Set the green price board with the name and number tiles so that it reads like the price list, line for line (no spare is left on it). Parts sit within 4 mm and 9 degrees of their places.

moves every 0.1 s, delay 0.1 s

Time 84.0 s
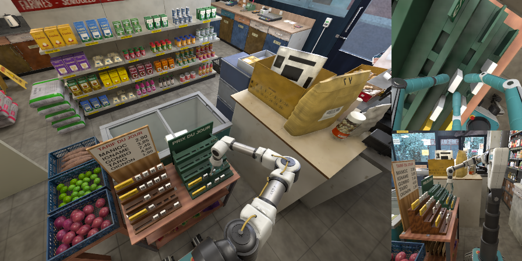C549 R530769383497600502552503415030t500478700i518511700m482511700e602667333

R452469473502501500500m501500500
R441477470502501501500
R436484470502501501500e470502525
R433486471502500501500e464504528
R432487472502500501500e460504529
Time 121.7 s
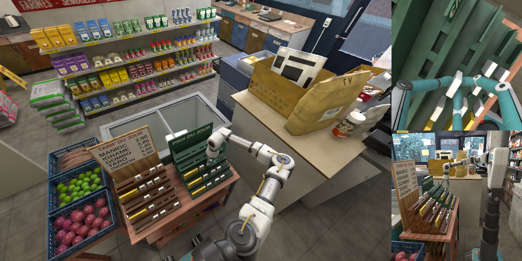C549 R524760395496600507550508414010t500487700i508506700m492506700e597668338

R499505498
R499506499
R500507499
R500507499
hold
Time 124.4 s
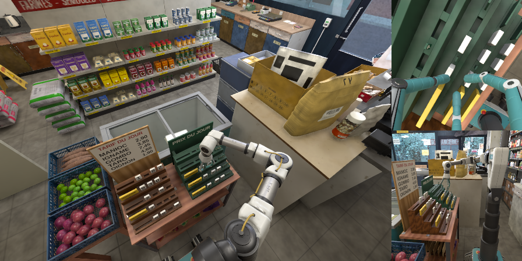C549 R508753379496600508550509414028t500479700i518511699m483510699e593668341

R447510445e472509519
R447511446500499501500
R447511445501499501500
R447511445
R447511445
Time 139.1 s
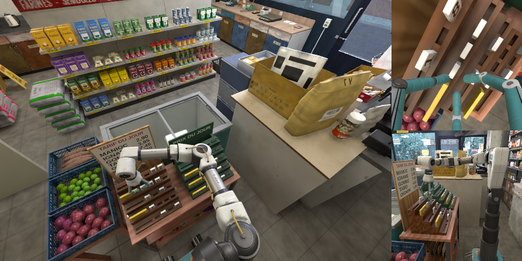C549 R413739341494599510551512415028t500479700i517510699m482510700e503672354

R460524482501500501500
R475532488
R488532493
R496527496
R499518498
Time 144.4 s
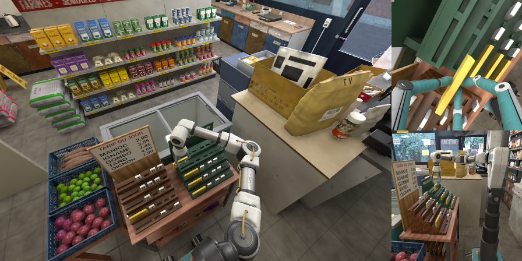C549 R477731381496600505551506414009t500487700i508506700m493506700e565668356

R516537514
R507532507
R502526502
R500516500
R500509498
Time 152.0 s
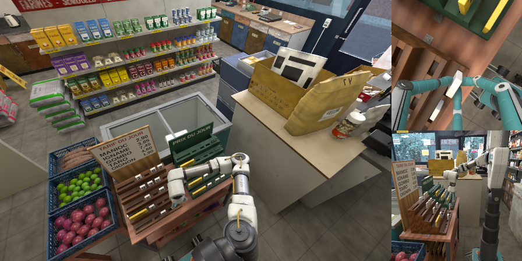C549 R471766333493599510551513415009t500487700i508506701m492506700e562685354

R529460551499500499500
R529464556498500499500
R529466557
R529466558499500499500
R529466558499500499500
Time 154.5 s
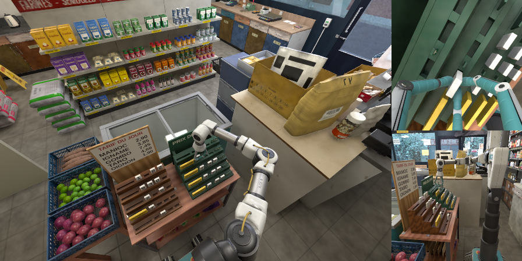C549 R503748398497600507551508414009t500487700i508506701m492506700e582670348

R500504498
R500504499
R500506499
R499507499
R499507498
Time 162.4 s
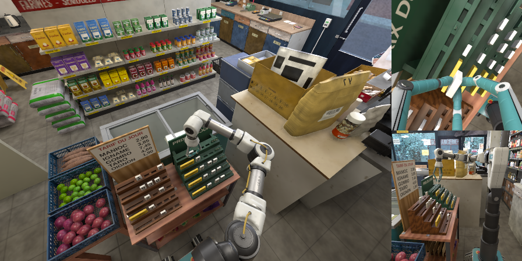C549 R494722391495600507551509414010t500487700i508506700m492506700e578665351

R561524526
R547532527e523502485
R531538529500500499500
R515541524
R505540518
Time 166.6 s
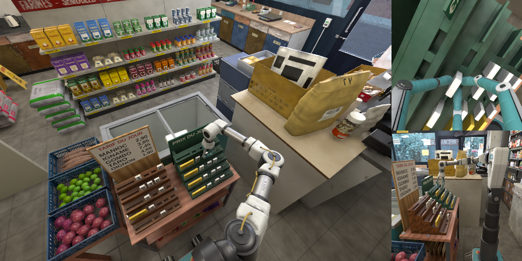C549 R517752407495600506552508415014t500484701i510508701m490507701e588671344

Rt500493500i508504500m493504500
R499496498t500494499m493503499
R499488498t500498499i505502499m495502499
R498477497i502500499
R491467491
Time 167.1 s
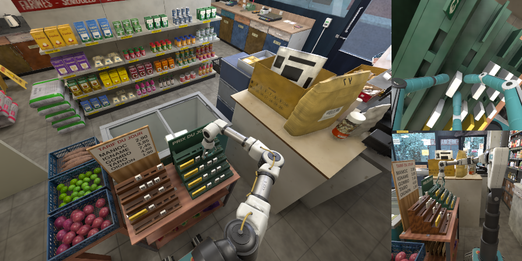C549 R517752407495600506552508415029t500478700i517511700m483511699e588671344

R482462483t500501500i500499500
R469470469501500500500m500499500
R459482458
R451495452
R447501451501500500500
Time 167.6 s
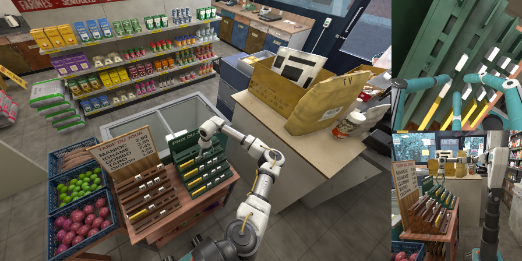C549 R507740398495600507552509415028t500480699i518510700m482510699e586669346

R444504451e477505513
R443506450
R444506450501500501500
R444506451
R444506451
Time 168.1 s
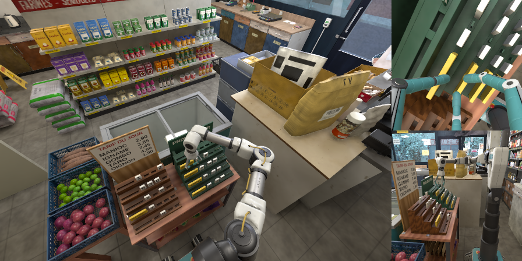C549 R488742381495599509552510415028t500480699i518510700m482510699e577671350

R444506451501500501500
R443506451
R443506451501501501500
R443507452e447509511
R443509455e443510508
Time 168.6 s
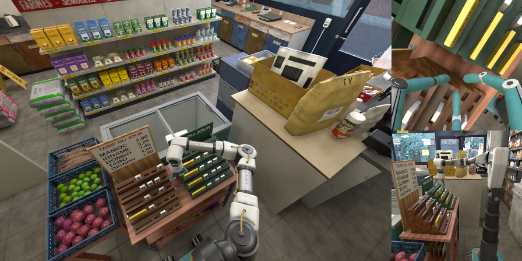C549 R466745362494599510551512415028t500480699i518510700m482510699e558676357

R445515461501500501500
R451523468
R464531478
R478535486
R489534492
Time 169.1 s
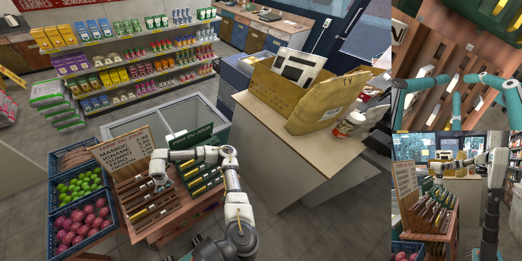C549 R446753348494599511551513415028t500480699i518510700m482510699e538681359

R496528496
R498519497
hold
hold
hold
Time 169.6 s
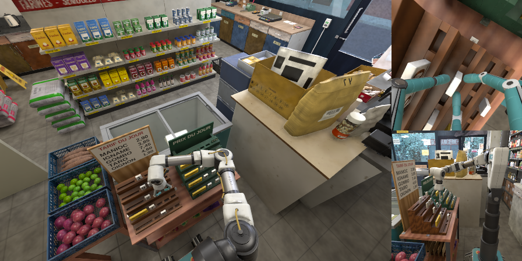C549 R444763347493599511551513415028t500480699i518510700m482510699e535686357

hold
R500499499
hold
hold
R500499499
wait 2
R500499499t500509500i490494500m510495500
hold
Rt500507500m508496500
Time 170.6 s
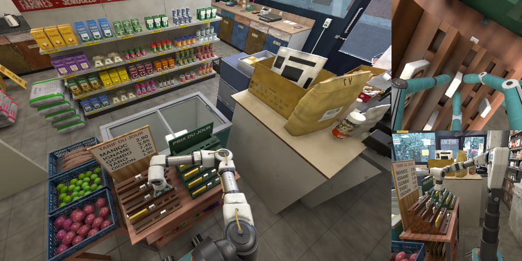C549 R444763347493599511551513415023t500482700i515509700m485509699e535686357

Rt500507499i493496499m507495499
Rt500510498i490493497m509493498
Rt500513497i487491496m511490497
Rt500516496i486489495m512489496
Rt500518494i486488493m512487494
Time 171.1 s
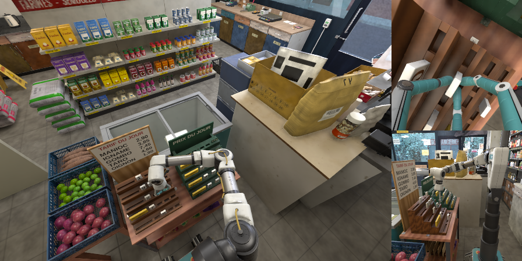C549 R444763347493599511551513415010t500486701i508506701m491506701e535686357

Rt500518493i488487493
hold
hold
hold
R500492499
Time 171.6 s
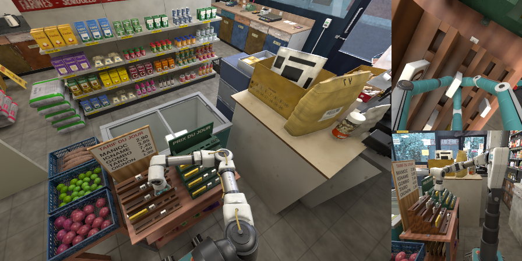C549 R444763347493599511551513415009t500487700i508506700m492506701e535686357

R500483499
R502468499
R506457501
R519451507
R531451514
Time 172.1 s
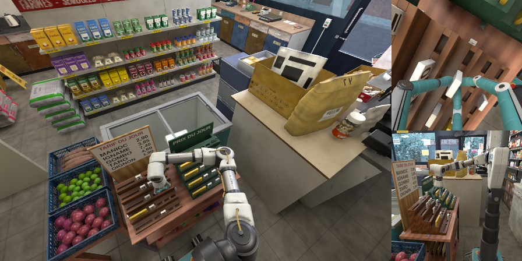C549 R445754347493599511551513415009t500487700i507506700m492506701e536683358

R544460525499500499500
R551471533
R555480539
R556484542499500499500
R557486543499500499500e557485487
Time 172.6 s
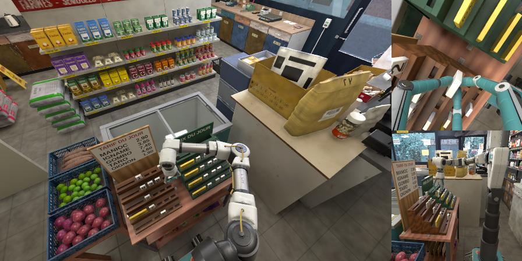C549 R463741359493599510551512415009t500487700i507506700m492506701e553675358

R557487543e554484485
R557488543499500499500
R557488544
R556488544499500499500
R556487544
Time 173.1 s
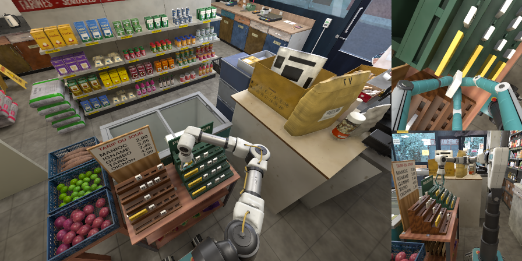C549 R485736377494599508551510415009t500487700i507506700m492506701e574669352

R556487543
R557487543500500499500
R557488543
R557488543499500499500
R557491543
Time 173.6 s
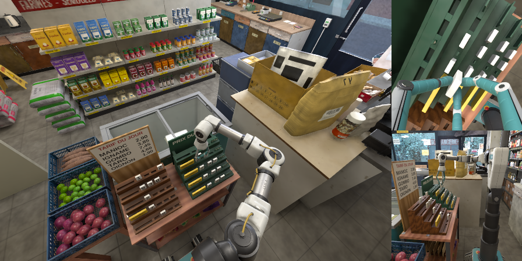C549 R507732394495600507551509415009t500487700i507506700m492506701e587666346

R555496542
R547509539
R536522533
R522532524
R512535515
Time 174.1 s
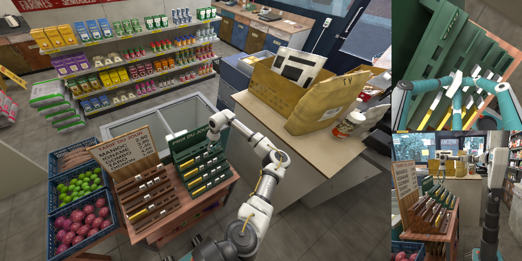C549 R526736411495600506551507414009t500487700i508506700m492506701e591666342

R505532507
R502526502
R500516499
hold
hold
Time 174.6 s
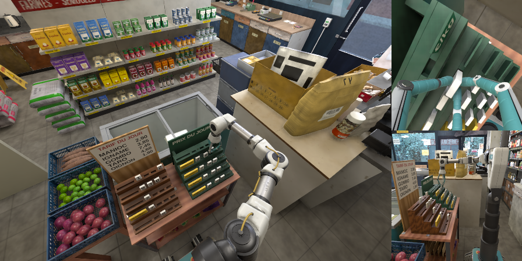C549 R528746413496600506551508414009t500487700i507506700m492506701e591669342

R499499498500500500500
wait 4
R499498498
hold
hold
R500501498499500501500
R501504498499499502500
R501506498
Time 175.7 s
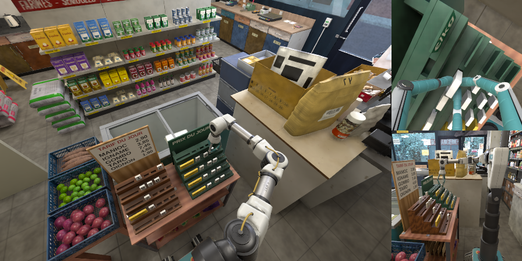C549 R527746413495600506551507414009t500487700i507506700m492506701e591669342

R501505499e501500499
R500504498500500501500e500500500
R500504498e500500500
R500505498e499501501
R500506499
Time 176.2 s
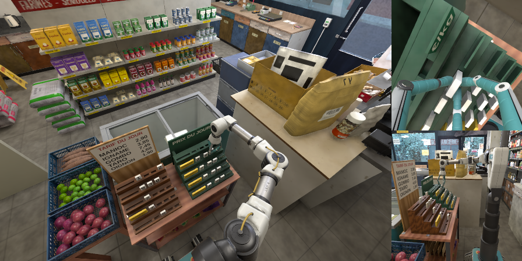C549 R528749413493600505552508415009t500487700i507506700m492506701e591669342

R499507499
R499506499
R499505498
R500502498
hold
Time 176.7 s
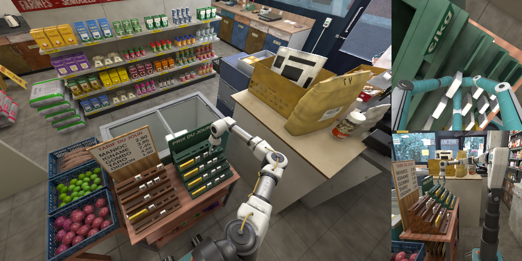C549 R528752413493600505552508415009t500487700i507506700m492506701e591670342

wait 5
R500500498
hold
hold
Rt500501500i500499500m500499500
Rt500500501i500500501m500500501
Rt500499500i501500500m499500500
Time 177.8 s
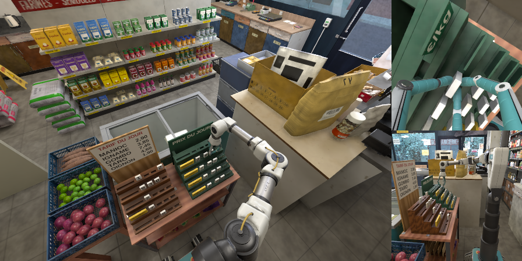C549 R528752413493600505552508415013t500485701i509507701m491507702e591670342

Rt500500499i501500499m499500499
Rt500499499i502501499m498501499
R499499499t500498500i503501500m497501500
Rt500493500i508504500m492504500
R499496499t500493499i508503500m492503499
R500487499t500498499m495502499
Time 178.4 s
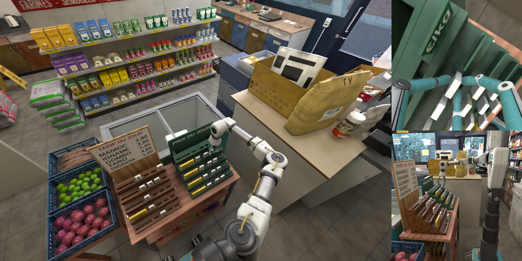C549 R528753413493600505552508415025t500479701i514510700m485510701e591670342

R498477497
R491467490t500502500
R480463481
R468471468
R459484457m501500500
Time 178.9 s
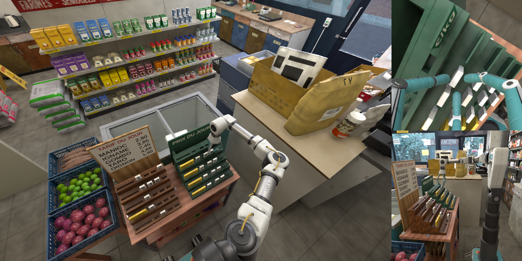C549 R524743410493600505552508415029t500479700i518511700m482511700e591667342

R452496450
R447504448501500500500
R445507448
R444508449
R444508449e476507514
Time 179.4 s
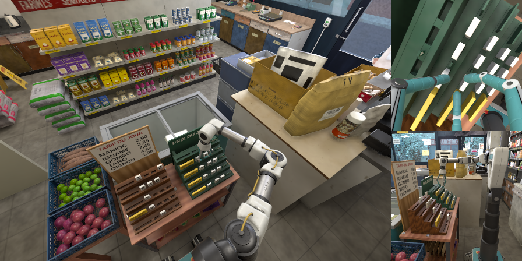C549 R507742394494600506552509415029t500479700i518511700m483511700e588669344

R444509449
R444508448500500500500
R444508449501500500500
R444508449
R444509449
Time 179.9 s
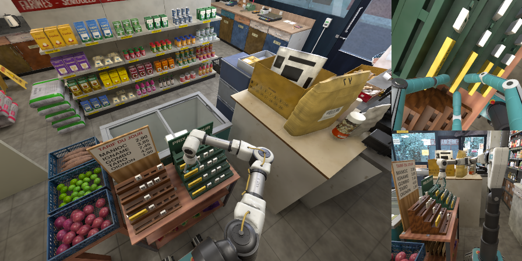C549 R486746374494600507551509415029t500479700i518511700m483511700e576673350

R444509449501500501500
R445509449e450512513
R445508448
R445508449501500500500
R444508449
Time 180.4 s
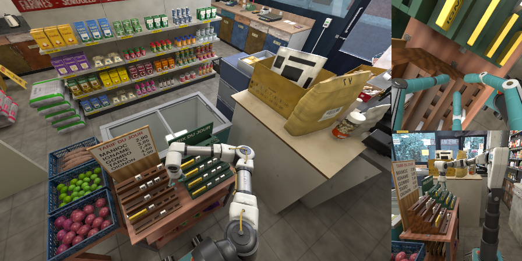C549 R464750355493599508551511415029t500479700i518511700m483511700e557678357

R444508449501500500500
R444509448
R444509449501500501500
R445509449
R445508449501500501500
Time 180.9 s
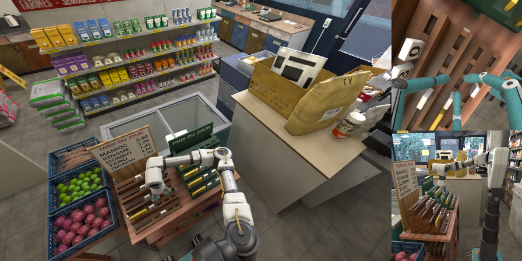C549 R440754333494599509551511415029t500479700i518511700m483511700e525685357

R444509450
R443511453501501500500
R445517459
R450524467
R464532477501500501500
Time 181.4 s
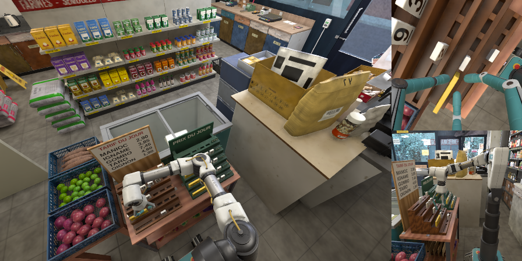C549 R421759317494599510551512415029t500479700i518511700m483511700e504689350

R478537486
R489535492
R496529496
R499519498
hold
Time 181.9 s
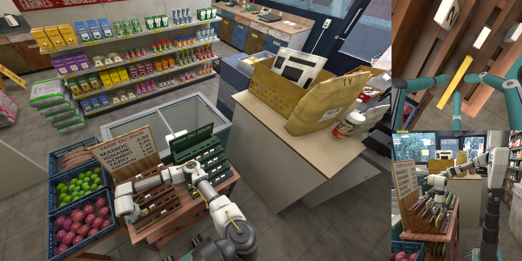C549 R412772312494599511551513415029t500479700i518511700m483511700e496696344

hold
hold
hold
hold
Rt500510500i490494500m510494500
hold
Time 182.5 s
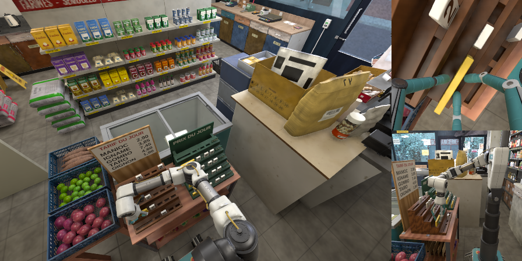C549 R412774312493599511551513415029t500479700i518511700m483511700e496697344

hold
Rt500506499i492495498m507495498
Rt500509497i489492496m510492496
Rt500512497i487490495m512490495
Rt500514495i486488493m514488494
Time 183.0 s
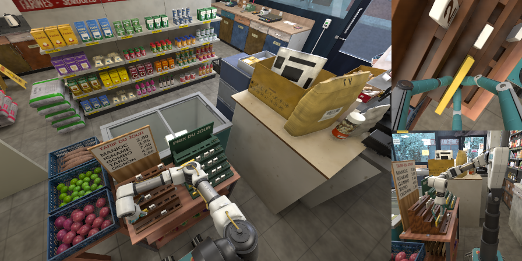C549 R411774312493599511551513415012t500486701i509507701m490507701e496697344

Rt500517494i487487493m515487493
Rt500519493i487487493m514487493
hold
hold
R499492498
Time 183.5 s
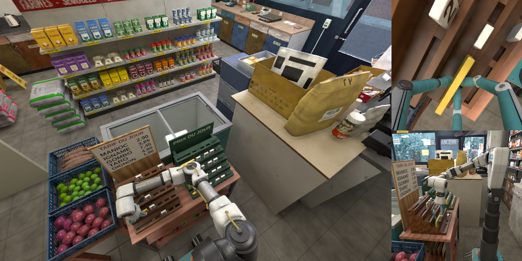C549 R411774312493599511551513415009t500487700i508506700m492506700e496697344

R500483498
R500468498
R502456498
R506443500
R511436502500500499500
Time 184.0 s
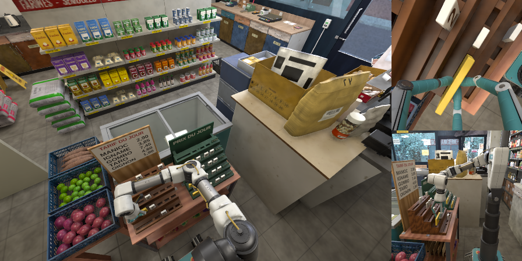C549 R412767311493599511551513415009t500487700i508506700m492506700e495693345

R517435510499500499500
R524440520
R531452534
R537465545
R541475551499500499500
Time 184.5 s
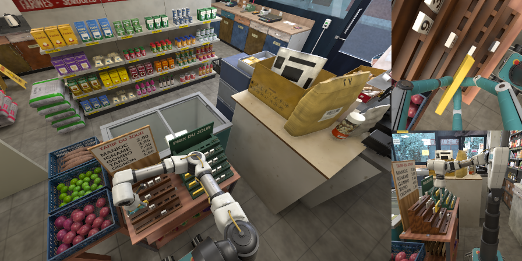C549 R420742319493599510551512415009t500487700i508506700m492506700e505680354

R543481554
R543484555
R543485556
R543485556500500499500
R543485556499500499500
